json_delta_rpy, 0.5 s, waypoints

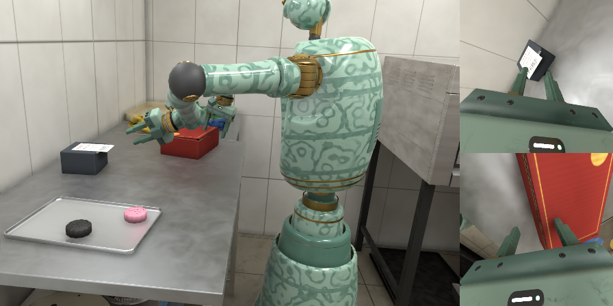R 450 -45 82, 27 2 -96, 96 8 27, 70. L 585 295 118, 88 23 -41, -28 -44 -85, 34. Base. Camera -152 1270 445, 36 -89 -30, -92 -39 5

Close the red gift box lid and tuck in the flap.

{"right": {"position": {"x": -0.6, "y": 0.3, "z": -8.0}, "rotation": {"roll": -0.1, "pitch": 0.7, "yaw": -0.1}}, "left": {"position": {"x": 12.3, "y": 15.7, "z": -11.7}, "rotation": {"roll": 17.5, "pitch": 4.1, "yaw": -1.2}}}
